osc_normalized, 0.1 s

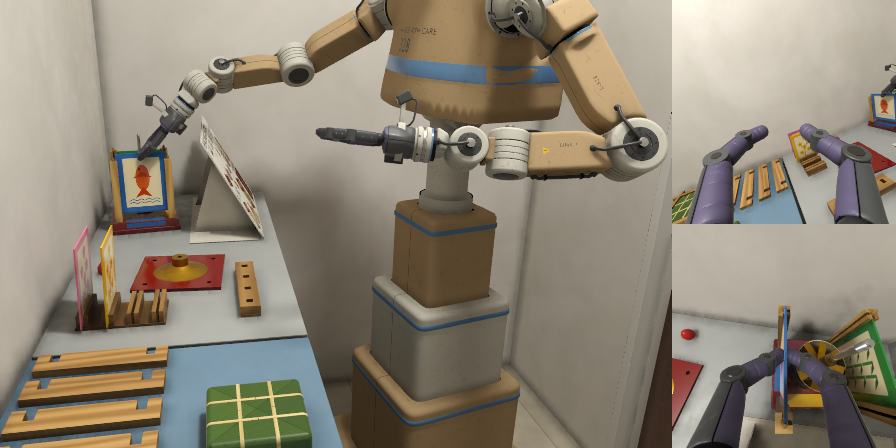R 639 -470 990, 67 -9 -74, -10 -99 3, 0, tips 0 -6 146, 0 8 146. L 406 224 1154, 89 -45 8, -42 -88 -24, 36, tips 0 26 145, 0 -26 147. Base. Camera 795 1160 1341, -38 -87 -32, -92 40 2

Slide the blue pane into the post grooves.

[-0.001, 0.004, -0.029, 0.000, 0.000, 0.000, 1.00, 0.000, 0.000, 0.000, 0.000, 0.000, 0.000, 0.000, 0.000, 0.000, 0.000, 0.000, 0.000, 0.43, 0.000, 0.000, 0.000, 0.000, 0.000, 0.000, 0.000, 0.000, 0.000]
